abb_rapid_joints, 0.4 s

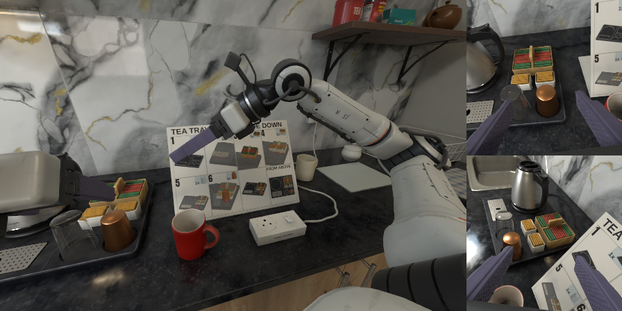R joints 121 84 -85 122 -79 64 14, 476 -273 256, 71 41 -57, 50 -87 0, 93. L joints 121 23 -88 114 -105 70 71, 483 -51 225, 67 -37 -65, -48 -88 0, 95. Torso joints 243. Base. Head -46 24. Camera 134 -67 407, 63 -66 -41, -72 -69 0
T_ROB_R: MoveAbsJ [121.0,84.1,-84.7,122.4,-79.4,64.4,14.4], vmax, fine, tool0;
T_ROB_R: g_MoveTo 93.4;
T_ROB_L: MoveAbsJ [120.6,23.1,-88.3,114.1,-104.9,70.1,71.3], vmax, fine, tool0;
T_ROB_L: g_MoveTo 94.7;
Set_torso [243.4];
Set_base [0.0,0.0,0.0];
Set_head [-46.4,24.1];

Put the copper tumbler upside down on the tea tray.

T_ROB_R: MoveAbsJ [121.0,84.1,-84.7,122.4,-79.4,64.5,14.4], vmax, fine, tool0;
T_ROB_L: MoveAbsJ [121.0,23.2,-88.0,114.2,-104.2,70.6,71.2], vmax, fine, tool0;
